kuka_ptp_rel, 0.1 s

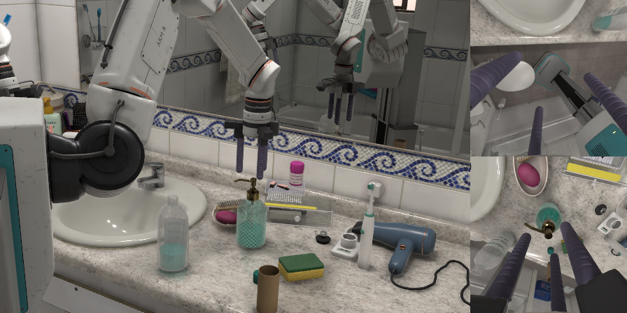R joints 150 19 -45 97 28 -58 -71, 454 -639 1071, 0 0 -100, 52 -86 0, 59. L joints 135 -1 41 80 13 -79 25, 566 -95 1138, -22 -21 -95, -54 -79 30, 116. Torso joints 802. Camera -753 -169 1551, 89 -31 -33, -32 -95 4

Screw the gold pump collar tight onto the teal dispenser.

R: PTP_REL {A1 0.09, A2 0.07, A3 0.10, A4 -0.04, A5 -0.17, A6 -0.01, A7 -0.45}
